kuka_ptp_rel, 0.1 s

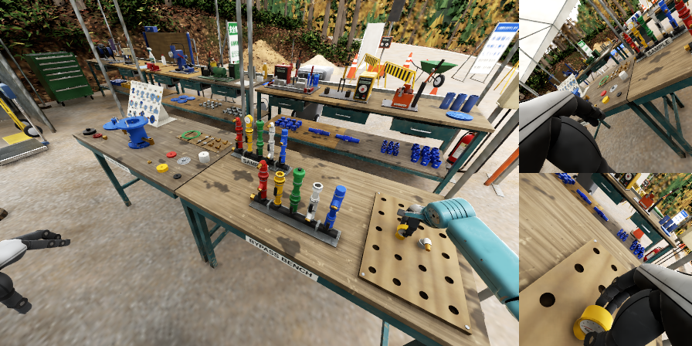R joints 13 47 2 80 26 -62 36, 470 -580 53, 0 1 -100, 77 -64 -1, 33, tips 15 23 125, 24 71 126, 6 71 126. L joints 102 111 -110 139 46 -38 41, 373 389 229, 26 -2 -97, -96 10 -26, 96, tips 15 12 123, 21 -106 124, 4 -106 125. Torso joints 366. Base. Head -8 38. Camera 134 -12 620, 78 -11 -61, -14 -99 0

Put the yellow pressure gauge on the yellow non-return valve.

R: PTP_REL {A1 -0.06, A2 -0.12, A3 -0.03, A4 -0.21, A5 -0.09, A6 0.28, A7 -0.02}
R: GRIP(23.4)
R: SET_thumb({thumb_x 0.0, thumb_y 1.2, thumb_z 0.0})
R: SET_index({index_x 0.0, index_y -1.7, index_z 0.0})
R: SET_middle({middle_x 0.0, middle_y -1.4, middle_z 0.0})
